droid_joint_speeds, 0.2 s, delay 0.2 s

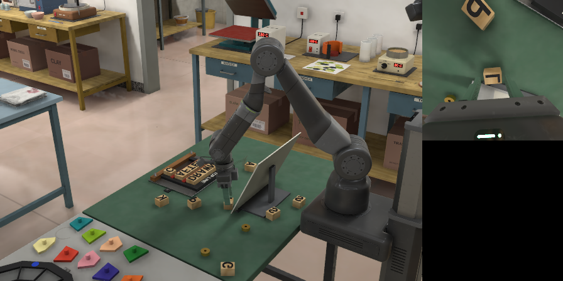R joints -28 47 100 0 39 1, 453 137 43, -9 -5 -99, 46 -89 0, 54. Torso joints 533. Base. Camera -433 1418 1024, 54 -72 -43, -81 -59 -2

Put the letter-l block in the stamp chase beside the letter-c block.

[-0.01, 0.02, 0.00, 0.00, -0.02, 0.01, 0.51, 0.000, 0.000, 0.000, 0.00]
